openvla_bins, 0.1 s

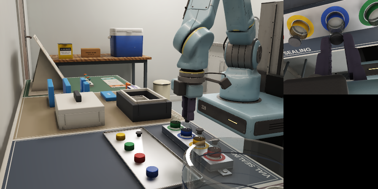R 126 55 740, -1 97 24, -34 -23 91, 17. Camera 308, 1 -97 -23

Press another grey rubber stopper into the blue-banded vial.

128 131 129 128 128 128 1
